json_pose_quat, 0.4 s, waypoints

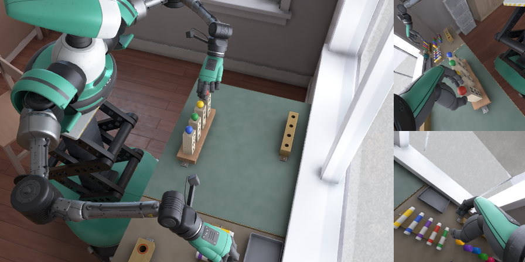R 641 -417 192, 0 0 -100, 100 1 0, 41, tips 16 19 124, 24 75 125, 6 75 125, -10 41 66, -21 39 59. L 436 162 146, 0 0 -100, 0 100 0, 32, tips 15 -23 125, 24 -69 126, 7 -69 126, -9 -40 60, -22 -39 55. Base. Camera 708 -805 1157, -19 60 -78, 95 31 1
{"right": {"position": [0.641, -0.417, 0.192], "rotation": [0.001, 0.704, 0.710, 0.000], "gripper": 0.041, "thumb": [0.016, 0.019, 0.124], "index": [0.024, 0.075, 0.125], "middle": [0.006, 0.075, 0.125], "ring": [-0.010, 0.041, 0.066], "little": [-0.021, 0.039, 0.059]}, "left": {"position": [0.436, 0.162, 0.146], "rotation": [0.000, 0.000, -1.000, -0.001], "gripper": 0.032, "thumb": [0.015, -0.023, 0.125], "index": [0.024, -0.069, 0.126], "middle": [0.007, -0.069, 0.126], "ring": [-0.009, -0.040, 0.060], "little": [-0.022, -0.039, 0.055]}, "base": [0.000, 0.000, 0.000]}

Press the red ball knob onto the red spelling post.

{"right": {"gripper": 0.042}, "left": {"position": [0.436, 0.162, 0.155], "gripper": 0.034, "thumb": [0.015, -0.022, 0.125], "index": [0.024, -0.071, 0.126], "middle": [0.007, -0.070, 0.126], "ring": [-0.009, -0.040, 0.062], "little": [-0.021, -0.039, 0.058]}}
